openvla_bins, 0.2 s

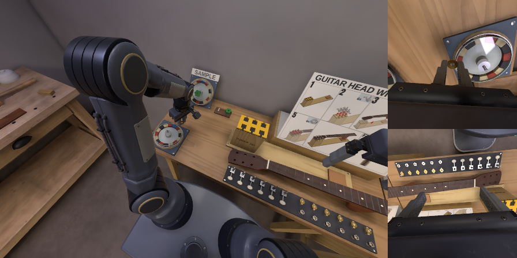R 382 102 326, 0 58 82, -90 -36 25, 110. L -62 -39 715, -8 49 87, -74 55 -38, 20. Base. Camera 649, 0 -57 -82

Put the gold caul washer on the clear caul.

128 128 128 128 128 128 255 96 143 119 129 114 109 1 128 128 128
